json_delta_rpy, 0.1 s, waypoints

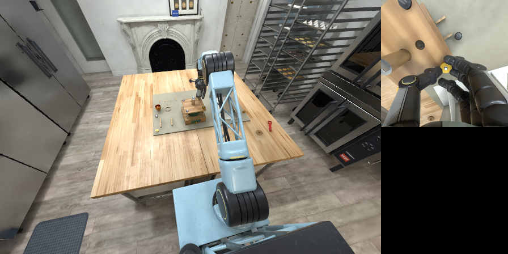R 909 -104 1087, 0 0 -100, 84 -54 0, 15, tips 0 -17 175, 30 6 177, 0 21 178, -30 -5 172. Base. Camera 14 186 1792, 62 -14 -77, -22 -98 0

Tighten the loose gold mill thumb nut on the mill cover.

{"arm": {"position": {"x": 0.6, "y": 4.1, "z": 1.8}, "rotation": {"roll": 0.0, "pitch": 0.1, "yaw": -24.0}, "grip": 0.01, "thumb": {"thumb_x": 0.0, "thumb_y": 24.3, "thumb_z": -12.6}, "index": {"index_x": 0.0, "index_y": -11.9, "index_z": -5.6}, "middle": {"middle_x": 0.0, "middle_y": -17.3, "middle_z": -6.0}, "ring": {"ring_x": 0.0, "ring_y": 0.7, "ring_z": 0.1}}, "base": {"forward": 0.1, "left": 0.0, "turn_left": 0.0}}
